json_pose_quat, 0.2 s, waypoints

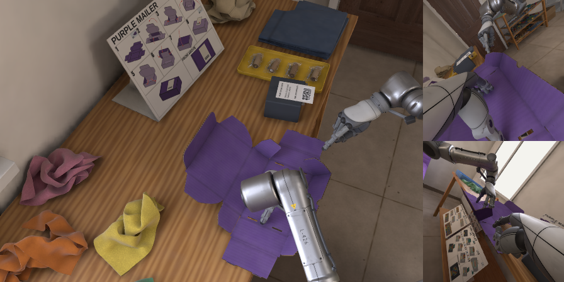R 577 -234 808, 25 26 -93, 65 67 36, 0, tips 27 85 102, 31 119 131, 5 44 70, -10 41 63. L 683 35 796, 2 -3 -100, 2 100 -3, 104, tips 9 11 132, 24 -112 135, 6 -113 135, -12 -113 132. Base. Camera 558 685 1832, 28 -58 -77, -90 -43 -1
{"right": {"position": [0.577, -0.234, 0.808], "rotation": [0.068, 0.370, 0.910, 0.172], "gripper": 0.000, "thumb": [0.027, 0.085, 0.102], "index": [0.031, 0.119, 0.131], "middle": [0.005, 0.044, 0.070], "ring": [-0.010, 0.041, 0.063]}, "left": {"position": [0.683, 0.035, 0.796], "rotation": [0.008, 0.011, 1.000, -0.017], "gripper": 0.104, "thumb": [0.009, 0.011, 0.132], "index": [0.024, -0.112, 0.135], "middle": [0.006, -0.113, 0.135], "ring": [-0.012, -0.113, 0.132]}, "base": [0.000, 0.000, 0.000]}

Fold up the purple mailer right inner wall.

{"right": {"position": [0.557, -0.246, 0.792], "rotation": [0.090, 0.443, 0.874, 0.181], "thumb": [0.027, 0.085, 0.103], "index": [0.031, 0.118, 0.131], "ring": [-0.010, 0.040, 0.063]}, "left": {"position": [0.682, 0.035, 0.781], "rotation": [-0.001, 0.013, 1.000, -0.008], "gripper": 0.092, "thumb": [0.010, 0.005, 0.134], "middle": [0.006, -0.114, 0.136]}}
